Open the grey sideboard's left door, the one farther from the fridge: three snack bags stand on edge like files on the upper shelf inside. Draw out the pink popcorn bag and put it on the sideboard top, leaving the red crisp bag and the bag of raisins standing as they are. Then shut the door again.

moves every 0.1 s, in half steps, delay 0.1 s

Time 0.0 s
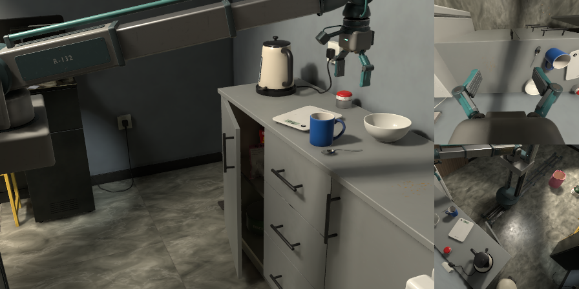C523 R585586550500600500464500593096e561533549

hold
B501500503
B503500512
B507500524
B510500537
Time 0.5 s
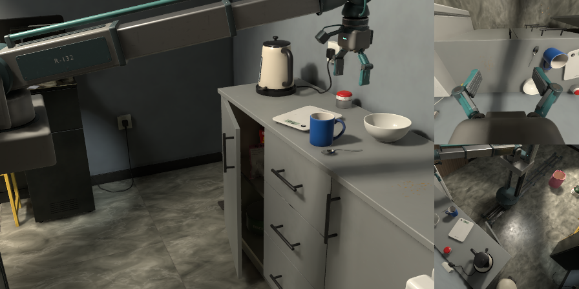C523 R585585555500600500462500593096e561533552

B514499549
B516499559
B519498567
B521497573
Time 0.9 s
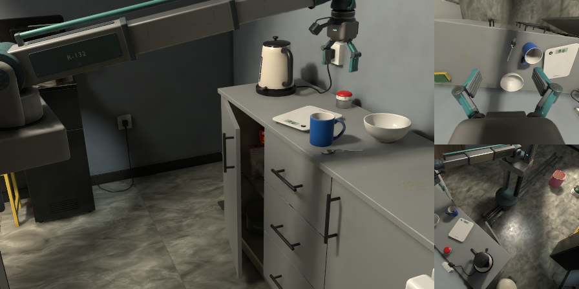C523 R585586597500600500447500585096e561533591

B522496579
B522494582
B522492582
B522492580
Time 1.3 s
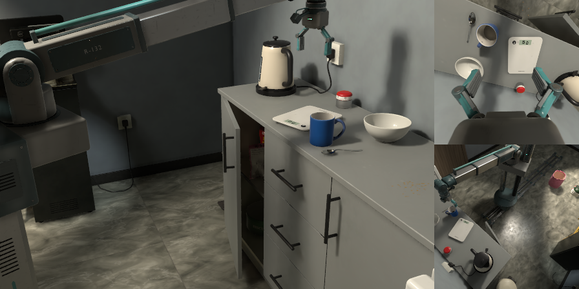C523 R575586644500600500431500573096e555533627

B521491577
B518490572
B515491565
B513492556
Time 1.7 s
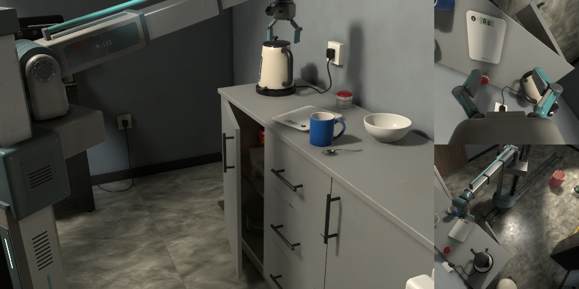C523 R556586689500600500417500556096e539533670

B510493546
B507494534
B504496522
hold
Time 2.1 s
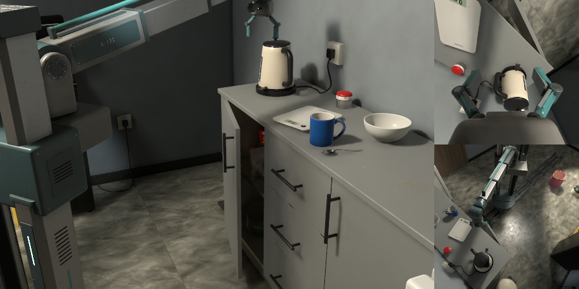C523 R541586712500600500411500546096e525533693

hold
hold
hold
hold
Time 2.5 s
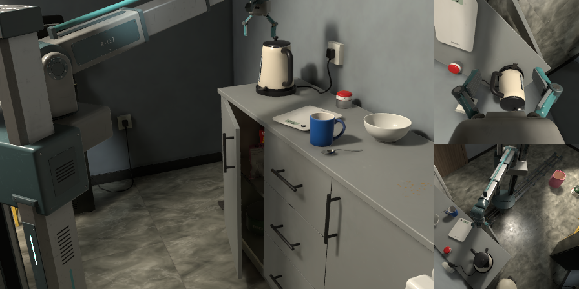C523 R540585713500600500411500545096e523533695

hold
R485516490503502496500
R467534477506506494495
R444558460512510489500
R428574448516514487492
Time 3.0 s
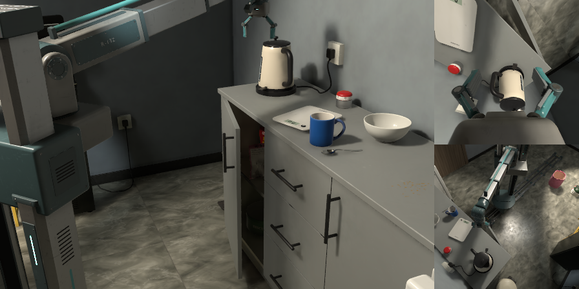C523 R539587712501600501411501546096e521535694

R417586441518516483500
R411592437518516483496
R408594437520516482500
R408594437520516482497
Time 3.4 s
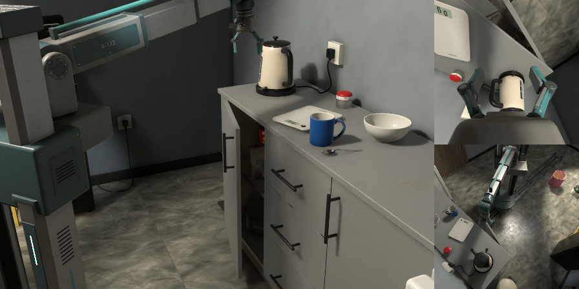C523 R525602702511599510416504554085e499550676

R410594436520518482500
R410594436520518482497
R412596436520518482500
R414600440520518482496
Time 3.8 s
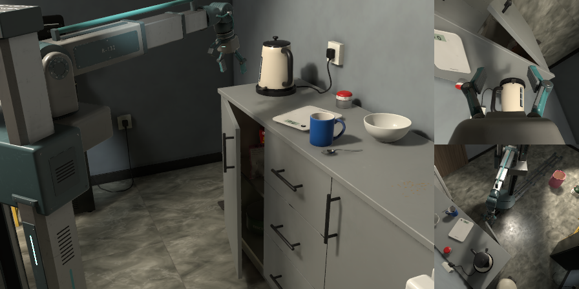C523 R512615693521596518421505561078e484562664

R420606441520518482500
R424612446520518482497
R430616447520516482500
R433620453520516482496
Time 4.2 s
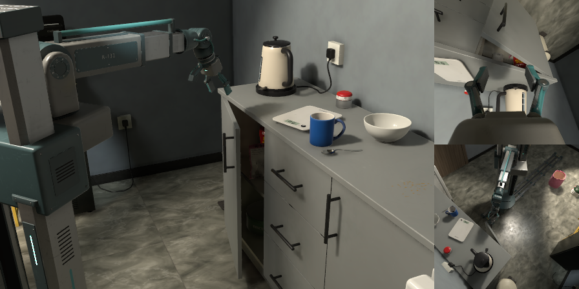C523 R499632684532591526428506569071e465578650

R440624458520518482500
R447628461520518482496
R451632465520518482500
R458634469520518482497
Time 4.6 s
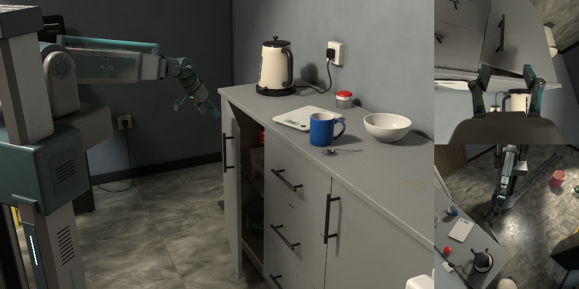C523 R489651677544584532436504577062e450597639

R465632474518516483500
R471626480518516483500
R478606485514512488500
R484582491511510491500
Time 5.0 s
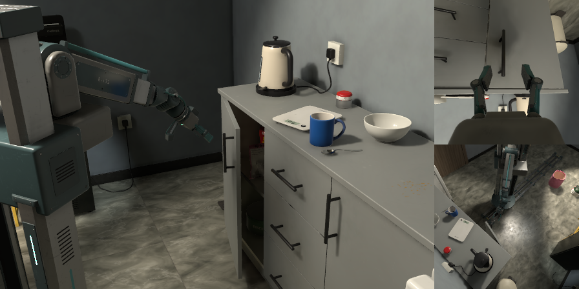C523 R484672672556575536444502583059e440618634

R490550494
hold
R499510498
R500502500500500500500
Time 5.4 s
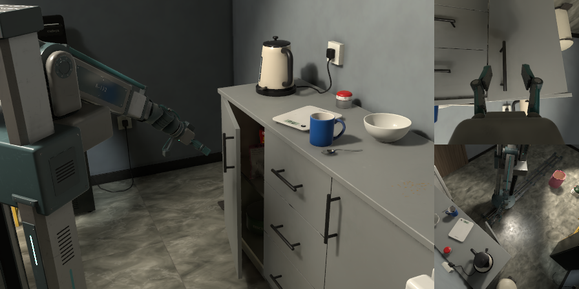C523 R482683671560571537447500585059e436629632

hold
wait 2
R508502502500500500495
R525508512
R548516521500500500489
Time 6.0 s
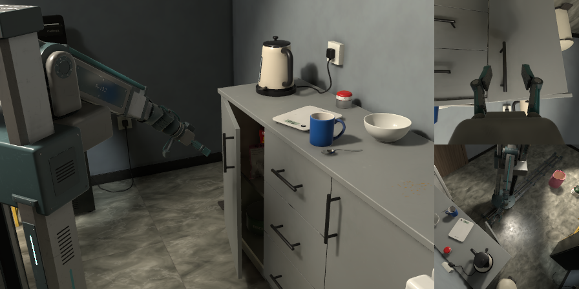C523 R482683671560571537447500585059e436629632

R570526532
R586528540502502499492
R590526544
R583520543
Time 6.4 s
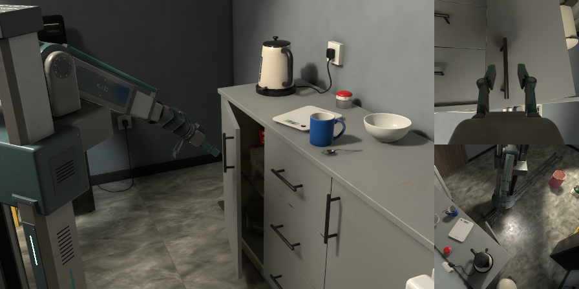C523 R493687676560571537448500585044e444633637

R569514538
R547508527500500500460
R527504515500500500460
R511500508500500500461
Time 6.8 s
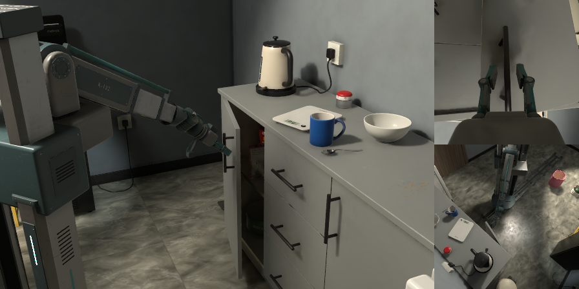C523 R503689682560571537448500585034e455636643

R504500503
hold
hold
hold
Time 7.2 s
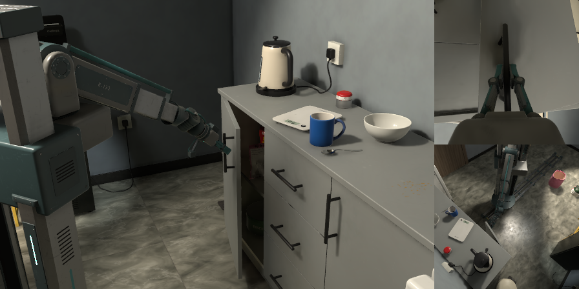C523 R504689682560571537448500585011e456636644

hold
R493500499
R478500498500504500500
R456500499500510500500
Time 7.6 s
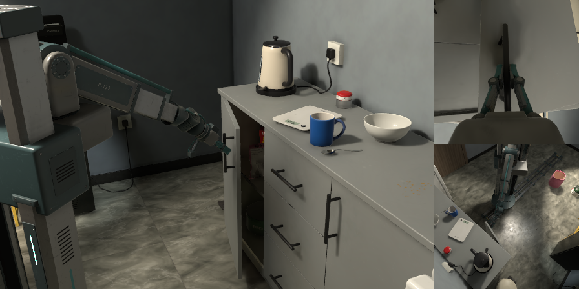C523 R504689682560571537448500585011e456636644

R430500502500516500500
R405500506500522500500
R381500513500528500500
R369500520500530500500
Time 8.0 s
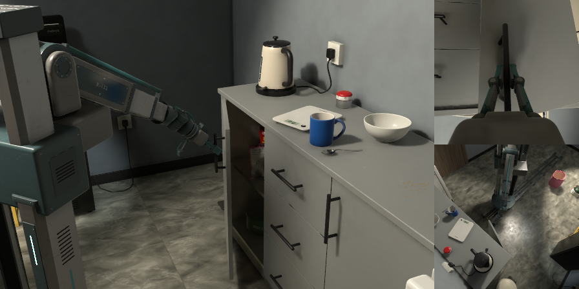C523 R493689683564570531457500590011e447636647

R362500528500532500500
R363500537500532500500
R364500543501532502500
R366500551501532502500
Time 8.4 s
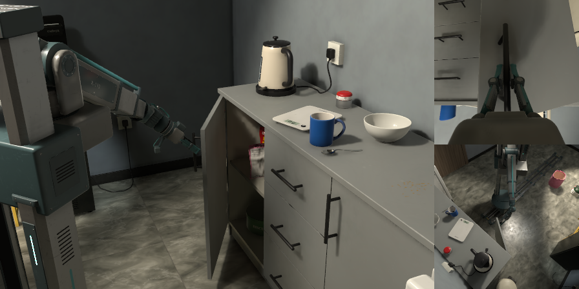C523 R469689688570570516477501597011e422636659

R368500559501532502500
R372500566501532502500
R375500576501532502500
R381500582503532501500
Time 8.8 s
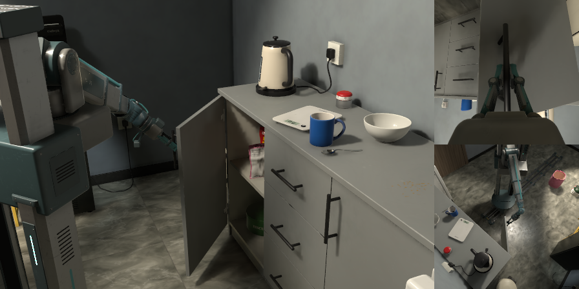C523 R451689696571570504494501600011e408637670

R384500589501532502500
R390500595500532500500
R394500602500532500500
R400500608501532502500
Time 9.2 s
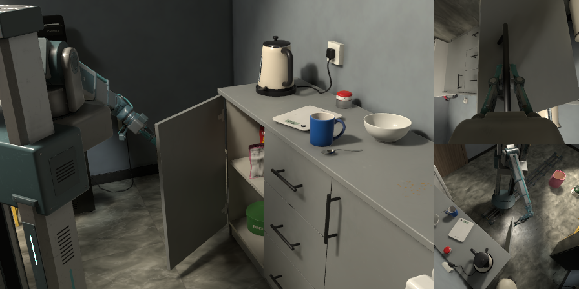C523 R432689709571570490514500599011e393638690

R405500614501532502500
R413500619501532502500
R420500624501532502500
R429500624501530502500
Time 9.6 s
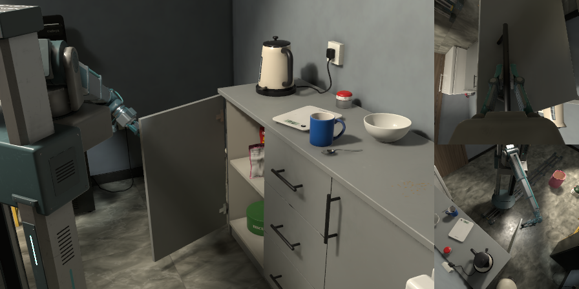C523 R417689726567570476533500594011e381639713

R441500617500526500500
R454500603500522500500
R467500582500516500500
R481500556503510501500
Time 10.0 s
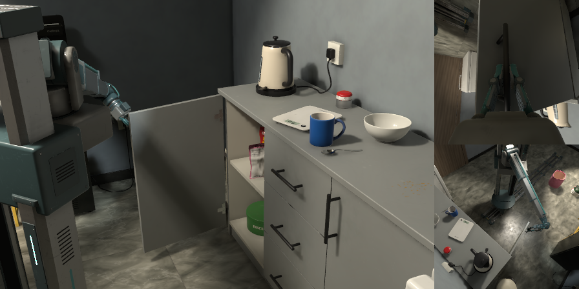C523 R408689743563570466548500588011e374640737

R491500533
R498500517
hold
hold
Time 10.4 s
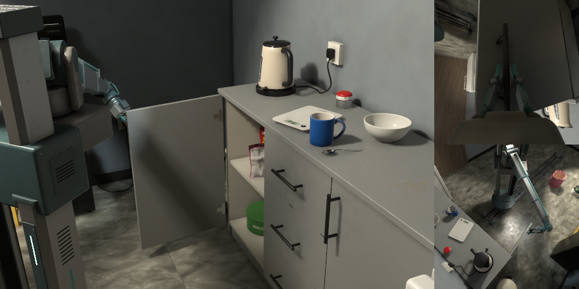C523 R405689748561570463551500586011e372640746

R503500505500498500500
hold
R504500503
R504500503500498500531
hold
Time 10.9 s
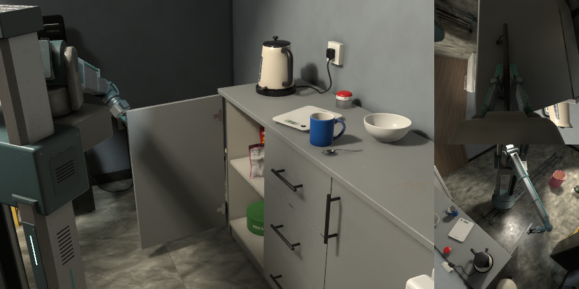C523 R405689749561570463551500586011e372640746

hold
hold
hold
hold
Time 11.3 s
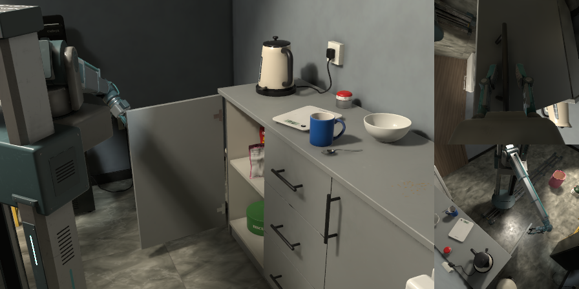C523 R406689749561570464551500586043e372640746

R498500501
R481498511
R460496522500498500504
R427494522500494500500
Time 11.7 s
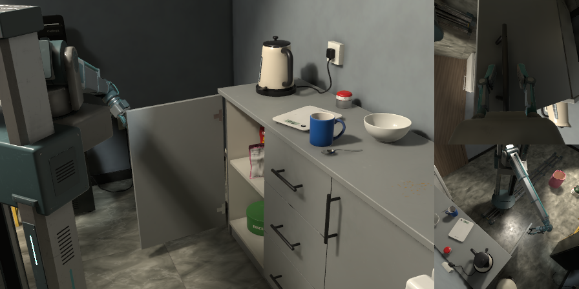C523 R405689749561570464551500586042e372640746

R405492509500488500507
R392492475500476500500
R396492439500468500504
R416498402500460500500
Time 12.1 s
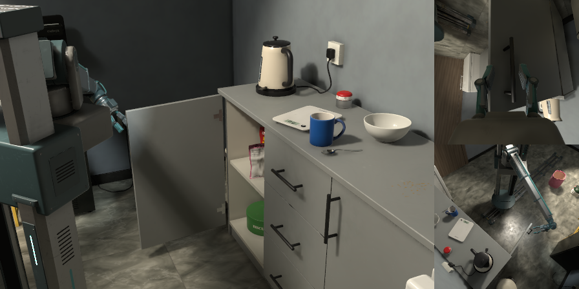C523 R390688750564570469544500590051e360639746

R443502381502458499500
R482506368501458497503
R517510365500462496505
R546514367498466496500
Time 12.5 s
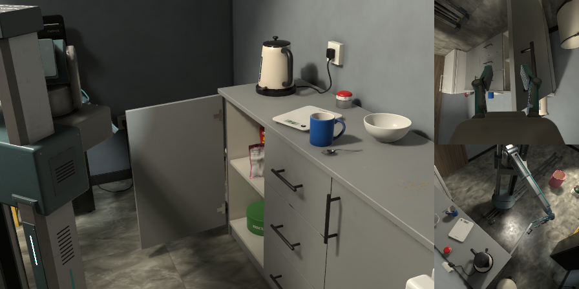C523 R382688732570570484522499597058e347639722

R565518373500468496500
R584522387500468496500
R601528406499470494500
R617530435499472494500
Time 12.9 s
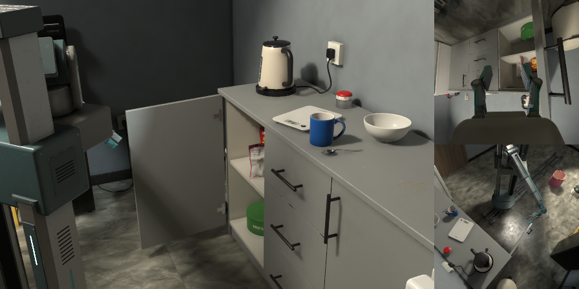C523 R392691712573568497504499600058e353641695

R630534463499476494500
R637536488500480496500
R642538504502482495500
R642538513502484495500
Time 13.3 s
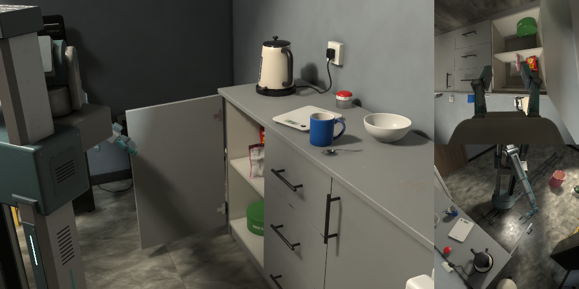C523 R413697706575566507491500600058e370646681

R642538518502484495500
R641538520500484496500
R641538520500484496500
R641538520502484495500
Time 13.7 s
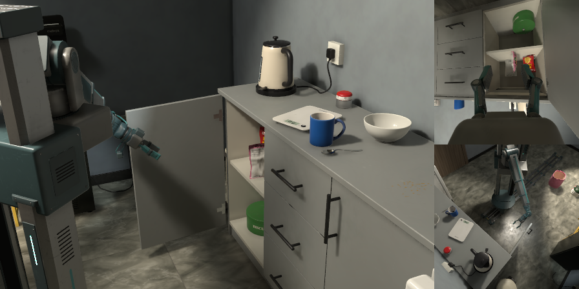C523 R435703708576564514482500598058e389652680

R643538519502484495500
R642538522502484495500
R643536524503484496500
R642534529503486496500
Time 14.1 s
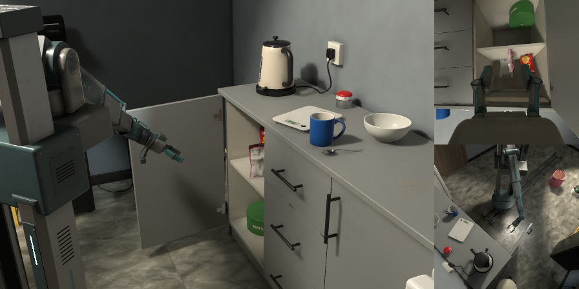C523 R458709712576561521474500596058e408659680

R642534534503488496500
R640532539500492496500
R640530544500494496500
R639528549500498496500
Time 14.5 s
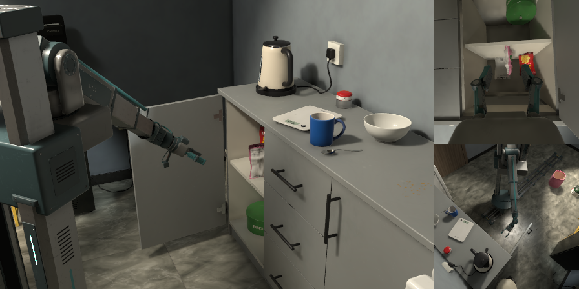C523 R483715718576560526467500595058e433666684

R636524553
R630522558503502496500
R622520560503504496500
R602516553
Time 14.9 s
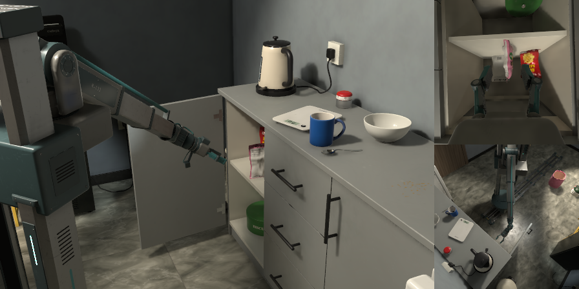C523 R504719727577558526468500595058e451672693

R578512542501504497500
R548506524
R523502513
hold
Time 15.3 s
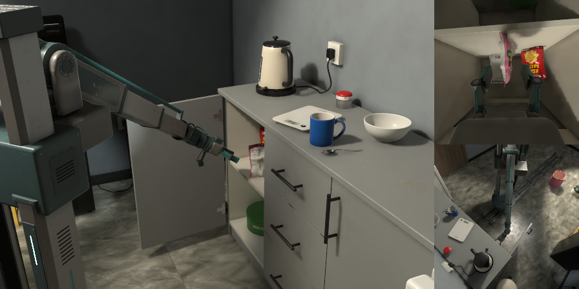C523 R514720732578557525469500595058e459674698

hold
hold
R522504506
R549508514
R581512524500502500500
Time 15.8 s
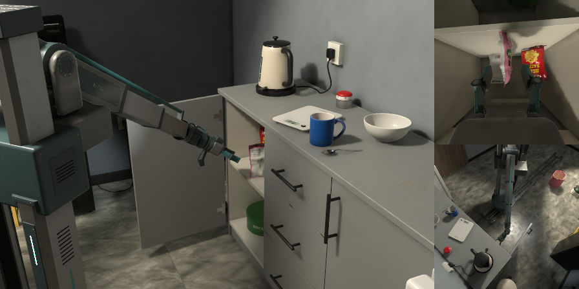C523 R514720732578557525469500595058e460674699

R601514529
R606512531
R598508528
R584504524
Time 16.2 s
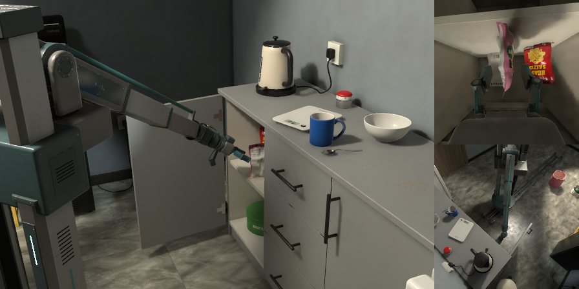C523 R528722736578557524470500595058e473676704

R566500521
R543500513
hold
hold
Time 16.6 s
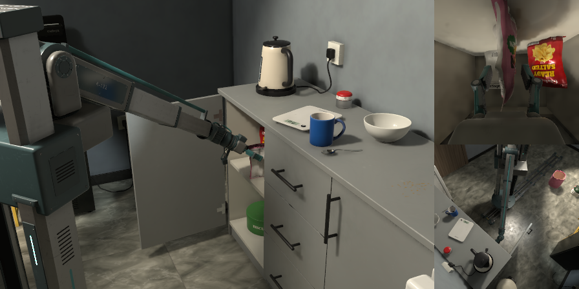C523 R540723740578557524470500595058e484677708

R500500500500500500460
R500500500500500500460
R500500500500500500460
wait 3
R500500500500500500460
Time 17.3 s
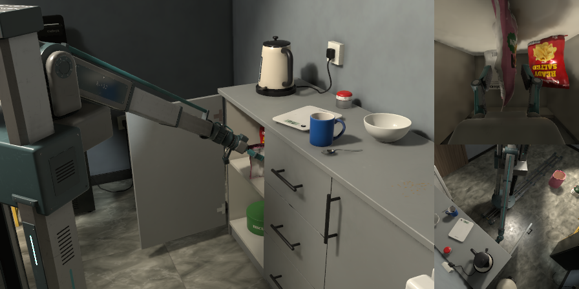C523 R541723740578557525470500595053e485677708

R500500500500500500461
hold
hold
hold
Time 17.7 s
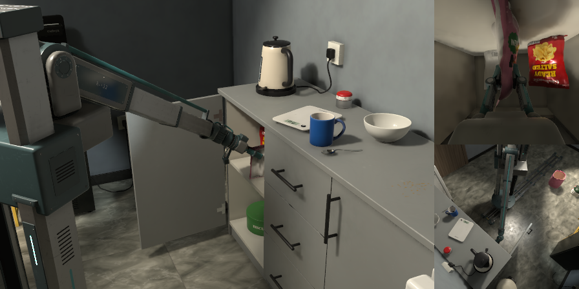C523 R541723740578558525470500595014e485677708

R500500500
R498498501
R495488498
R489476492
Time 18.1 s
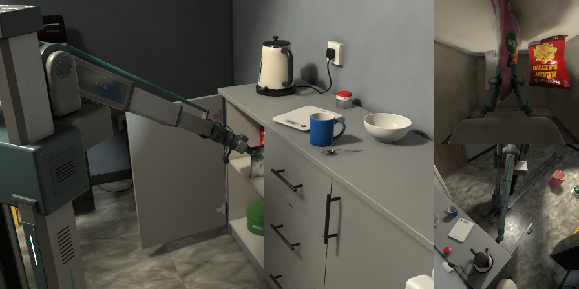C523 R541723740578558524471500596011e485677708

R474470482
R460472472
R452478467
R455486468
